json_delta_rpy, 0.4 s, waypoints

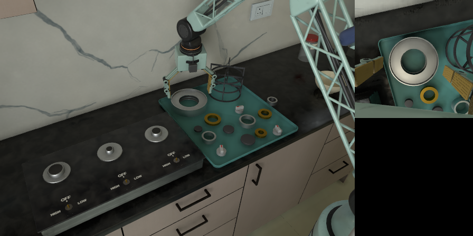R 847 115 927, 10 -5 -99, -34 -94 1, 176. Camera -103 714 1737, 66 -37 -65, -50 -87 -1

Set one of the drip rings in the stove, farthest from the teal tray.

{"arm": {"position": {"x": 3.8, "y": -2.6, "z": -40.8}, "rotation": {"roll": 0.4, "pitch": -0.9, "yaw": 0.1}}}
